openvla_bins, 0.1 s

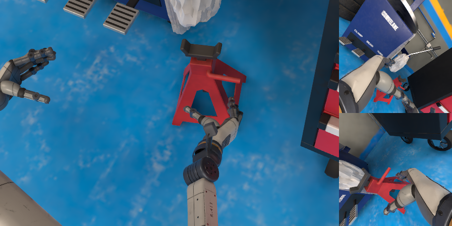R 100 -16 1360, -34 -62 71, 93 -15 32, 96, tips 15 -12 123, 21 106 124, 4 106 125, -13 107 122, -28 104 102. L -270 -83 1219, 100 -5 -6, 2 92 -40, 96, tips 15 12 123, 21 -106 124, 4 -106 125, -13 -107 122, -28 -104 102. Camera 1441, -14 -43 -89

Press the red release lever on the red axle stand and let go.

128 126 131 127 128 127 255 128 128 128 128 128 128 128 128 128 128 128 128 128 128 128 128 128 128 128 128 128 255 128 128 128 128 128 128 128 128 128 128 128 128 128 128 128
